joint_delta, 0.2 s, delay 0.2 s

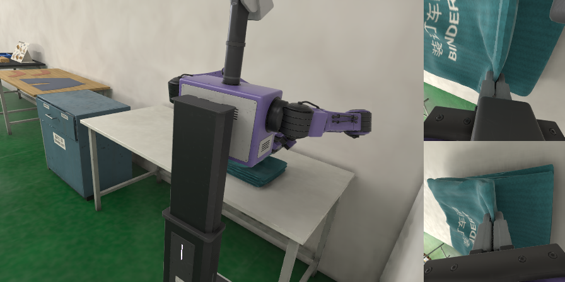R joints 88 37 70 94 -60 -47 -120, 520 -42 124, 6 54 -84, -4 -84 -54, 7. L joints 100 -5 61 90 -48 -97 111, 380 -26 124, -3 35 -94, -14 -93 -34, 7. Torso joints 829. Base. Camera -790 -483 696, 78 50 -38, 57 -82 9

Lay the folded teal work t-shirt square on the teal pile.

R491518480498493503497501 L463446491446473508525499 B500500500
